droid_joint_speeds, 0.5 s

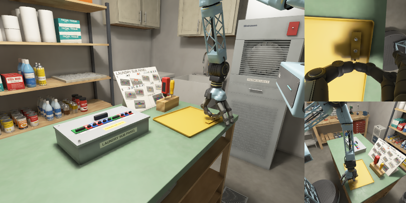R joints 22 55 -26 124 79 22 83, 413 -358 37, 0 0 -100, -94 33 0, 0, tips 0 -14 158, 30 101 173, 0 8 160, -30 107 170. Torso joints 706. Camera 252 626 424, 47 -82 -31, -86 -50 1

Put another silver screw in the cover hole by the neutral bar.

[-0.17, -0.18, -0.20, 0.07, -0.30, 0.13, 0.28, 1.00, 0.000, 0.000, 0.000, 0.000, 0.000, 0.000, 0.000, 0.000, 0.000, 0.000, -0.010, 0.004, 0.000]
